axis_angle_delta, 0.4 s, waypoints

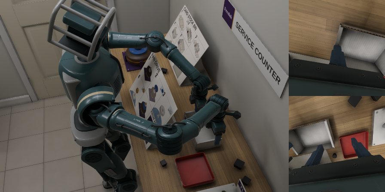R 503 -285 1019, 1 0 -100, 0 -100 0, 80. L 507 -69 937, 0 8 -100, 0 -100 -8, 0. Base. Camera 103 -1014 2153, 10 67 -74, 98 -20 -5

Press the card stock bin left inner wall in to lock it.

right position: 0.2 0.0 -0.2; rotation: 0.16 0.99 0.05 0.2
left position: 0.0 0.2 -0.2; rotation: 0.11 0.99 -0.06 0.5
base: -0.1 0.0 0.0
